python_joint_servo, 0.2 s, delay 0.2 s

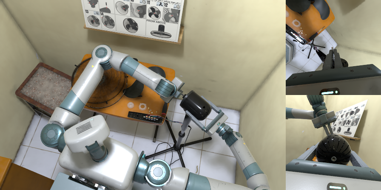R joints 91 88 -120 116 23 43 -134, 499 -309 987, 43 90 6, 90 -43 1, 108. L joints 98 -3 -88 103 -112 85 -7, 549 -208 983, 45 -22 -86, 79 -36 50, 7. Torso joints 626. Base. Camera -102 -276 2259, 40 18 -90, 35 -94 -3
right.servo_j([1.594, 1.542, -2.089, 2.031, 0.396, 0.755, -2.334])
right.gripper.move(0.108)
left.servo_j([1.715, -0.053, -1.528, 1.798, -1.947, 1.484, -0.128])
left.gripper.move(0.007)
torso.move(0.626)
base.move(0.000, 0.000, 0.000)

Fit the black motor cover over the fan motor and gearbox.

right.servo_j([1.593, 1.556, -2.084, 2.026, 0.377, 0.768, -2.315])
right.gripper.move(0.103)
left.servo_j([1.710, -0.041, -1.525, 1.808, -1.950, 1.475, -0.126])
left.gripper.move(0.000)
